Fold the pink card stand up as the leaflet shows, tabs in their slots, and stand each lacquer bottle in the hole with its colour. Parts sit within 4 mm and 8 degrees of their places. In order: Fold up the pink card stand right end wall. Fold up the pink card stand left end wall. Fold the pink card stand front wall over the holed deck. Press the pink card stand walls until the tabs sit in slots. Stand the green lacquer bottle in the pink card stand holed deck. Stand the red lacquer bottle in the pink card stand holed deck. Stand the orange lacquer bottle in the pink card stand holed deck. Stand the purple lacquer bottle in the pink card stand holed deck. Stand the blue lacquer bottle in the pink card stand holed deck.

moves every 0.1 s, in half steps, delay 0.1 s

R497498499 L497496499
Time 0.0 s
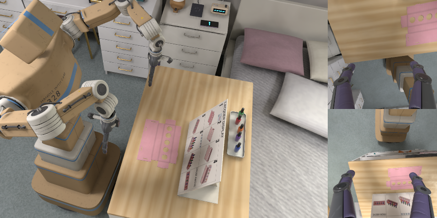C556 R463790406500600500527500596126t500426646i500574647e421710372 L506800507500600500472500404126t500575646i500426647e469722544

hold
L496498500
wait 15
R495496498t500501500i500499500 L494494496499500498500t500499500i500501500
R488486497499500494500t500512500i500488500e488486493 L479480484497500495500t500488500i500512500e491482504
R480474496498500487500e472472485 L461462470495500489500i500512500e479462512
R473464495499500485500t500510499i500490499e463462483 L445450460494500487500t500490500i500511500e469446510
R471460494500502487500t500507499i500490499e456462483 L438444455494500487500t500493500i500511500e462438503
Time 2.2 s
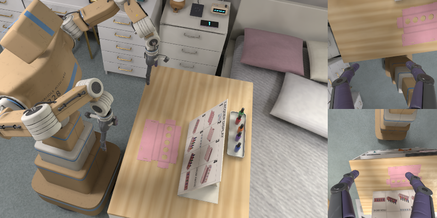C556 R461787406505600499527500596109t500437646i500562647e418707370 L502796503505600498472499404109t500563646i500437647e467719546

R471458494500502487500t500506500i500489500e459468484 L436442451495500489500t500494500i500511500e462442496
R471460494500500487500t500506500i500488500 L436442451493500490500t500495500i500511500e467454496
R471460496500500487500t500506500i500488498 L437442453492498488500t500494499i500511499e471460494
R471458496498500487500t500507500i500488494 L437442453492498488500t500493500i500511495e463454489
R471458496498500487500t500508500i500487488 L437442453493500490500t500492500i500512490e461454484
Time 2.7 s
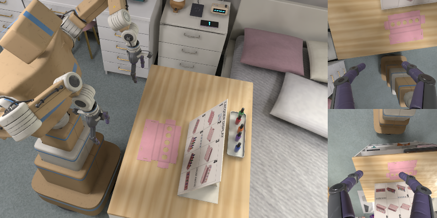C556 R454777405518598499528496596082t500447646i500545645e407699365 L486781491517598492473497404083t500553646i500454646e457705547

R470458497499500485500t500508499i500489486 L436442451493500490500t500492499i500512485e462458481
R471460496499502485500t500508496i500496493 L436444451494500487500t500492496i500504493
R473460495498502487500t500508492i500498495 L440444454494500487500t500492493i500503494
R476466496498500487500t500509489i500499498 L448454463493500490500t500492490
R481476498498500487500t500505493 L463466474493500490500t500495493i500502497
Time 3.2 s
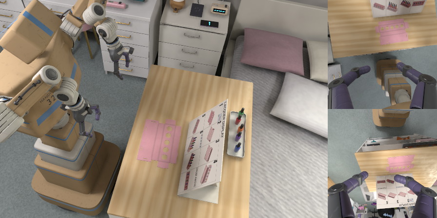C556 R448766404530595497528494596055t500460640i500533632e397694361 L471767478528595487473495404056t500540641i500467633e447693542

R491486500t500503495 L478482486t500497495e497496495
R496494502t500502497 Lt500498496
R499498503500500500500t500503496 Lt500497496
Rt500502501i500497499 Lt500497499i500502500
Rt500499501i500501500 Lt500498502i500506498
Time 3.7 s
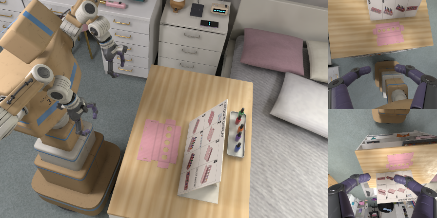C556 R446764404535594497528493596048t500467631i500532631e393693360 L467764476531594484473493404049t500534632i500468631e444691541

Rt500501500i500499500 Lt500499499i500499500
R496496500t500501497i500501500 L496496502t500499497i500498500
R494494501 L496494502t500500497i500497501
Ri500501500 L496494500
hold
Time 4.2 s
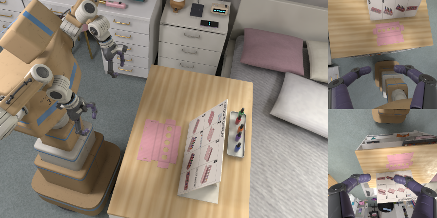C556 R446764404535594497528493596047t500468630i500531630e393693360 L467764476531594484472493404047t500532630i500469630e444691541

hold
hold
B504499507
B514498522
B523496538
L504500500500500500500 B528495545
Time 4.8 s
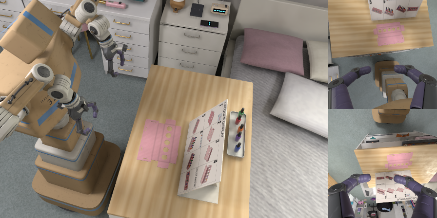C556 R448764405535593498525493597047t500468630i500532630e398693359 L468763477532594485475493403047t500532630i500469631e444691542

B525496540
B515498525
hold
L487494504
hold
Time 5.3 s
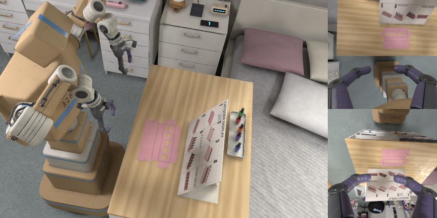C556 R465764408535594501515493599048t500468630i500532630e417693358 L476764483533594489486493401047t500532630i500469631e444691545

hold
L504500500
R500500500 L500500500
R494506501e512518497 L494506501e511516499
R494516501e521536497 L494518501e520534499
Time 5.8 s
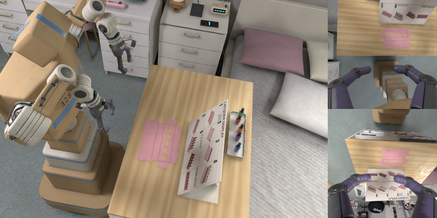C556 R464764408535594501515493599048t500468630i500532630e418693358 L476764483533594489486493401047t500532630i500469631e444691545

R498528501e523548498 L498528501e521546498
R500536500e523554498 L500536500e521552497
R498546501e523558498 L500546500e522556496
R498554501e527562496 L498554501e525560497
R496548502e521558498 L496548500e521556497
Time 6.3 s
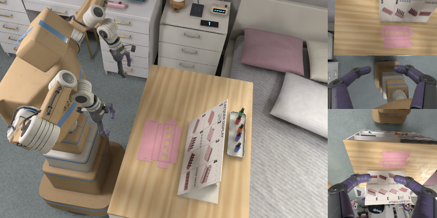C556 R464773409535594502515493599048t500468630i500532630e423705357 L475772483533594489485493401047t500532630i500469631e449703544

R498542501e515552499 L496542500e514552497
R497538499e509548500 L498540501e512550497
R497542499e508548498 L498542501e513552498
R498542501e506546499 L497542499e514552497
R498540501e504544500 L498540501e512550497
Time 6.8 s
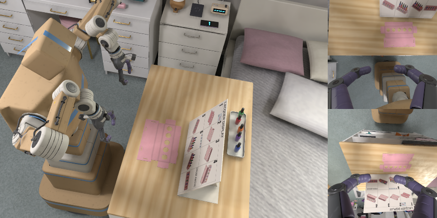C556 R464785408535594502515493599048t500468630i500532630e426718356 L475785483533594489485493401047t500532630i500469631e453716544

R496540502e504544500 L498540501e512550497
R496544500e506546499 L498544501e512552497
R498542501e504544500 L497542499e510548497
R498540501e504544500 L497540499e508546498
R498538501e504544500 L496538502e504544500
